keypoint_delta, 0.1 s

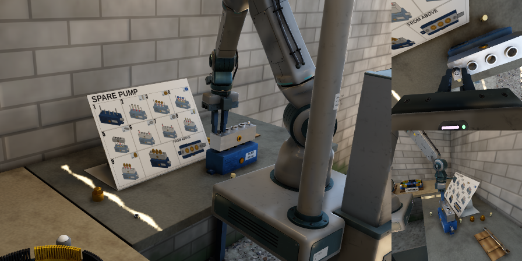R 92 436 1273, 0 100 1, 88 -1 48, 21. Base. Camera 587, 1 33 94, 100 -4 0

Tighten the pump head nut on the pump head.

R500499500506500492494500509 B500500500
